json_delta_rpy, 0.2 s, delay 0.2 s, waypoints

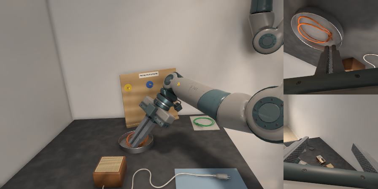R 447 101 629, 8 98 -17, 99 -6 11, 128. L 661 388 34, 37 53 -76, -92 13 -36, 8. Camera 187 762 392, 71 -65 -28, -69 -71 -10

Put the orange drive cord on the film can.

{"right": {"position": {"x": -0.2, "y": 0.0, "z": 0.0}}, "left": {"position": {"x": -3.5, "y": -3.6, "z": 15.0}, "rotation": {"roll": -0.5, "pitch": -0.3, "yaw": 0.6}, "grip": 0.07}}
